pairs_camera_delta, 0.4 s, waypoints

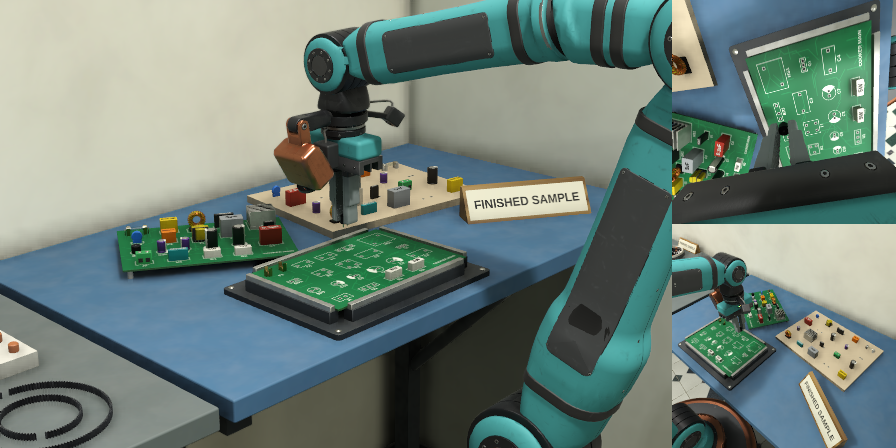R 13 -15 1623, 2 94 33, 68 23 -69, 13. Base. Camera 601, -1 -95 -33

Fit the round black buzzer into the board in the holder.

position x=-31 y=+43 z=-102 rotation rx=-0.6 ry=-1.4 rz=+0.0 grip=-4 | base forward=+0 left=+0 turn_left=+0.0
